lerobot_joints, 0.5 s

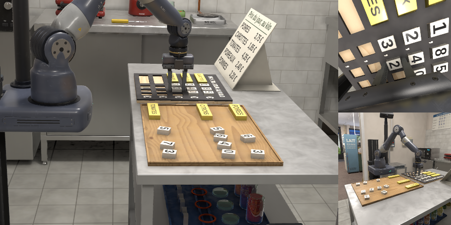R joints -31 48 82 0 49 -59, 477 256 33, 0 0 -100, 100 1 0, 39. Torso joints 534. Base. Camera 267 -1739 594, 9 95 -31, 100 -8 4
{"j1.pos": -31.4, "j2.pos": 47.8, "j3.pos": 82.4, "j4.pos": 0.1, "j5.pos": 49.5, "j6.pos": -59.1, "grip.pos": 36, "t1.pos": 534.4, "forward.pos": 0.0, "left.pos": 0.0, "turn_left.pos": 0.0}

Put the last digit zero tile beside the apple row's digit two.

{"j1.pos": -30.9, "j2.pos": 46.3, "j3.pos": 82.5, "j4.pos": 0.1, "j5.pos": 50.9, "j6.pos": -59.6, "grip.pos": 42, "t1.pos": 534.5, "forward.pos": 0.1, "left.pos": 0.0, "turn_left.pos": 0.0}
